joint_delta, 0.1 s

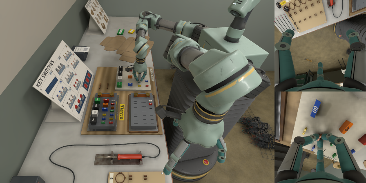R joints 93 48 -105 124 -124 94 -28, 402 -210 42, 0 0 -100, -22 -98 0, 8, tips 0 -12 147, 10 6 147, -10 6 147. L joints 114 -10 75 86 -59 -141 61, 430 438 354, 0 0 -100, 0 -100 0, 142, tips 0 82 147, 71 -41 147, -71 -41 147. Torso joints 307. Base. Camera 617 605 754, -17 -69 -70, -98 21 4

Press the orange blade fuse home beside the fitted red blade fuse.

R505501502499505503496492t500516490i480487485m521487484 B500500500
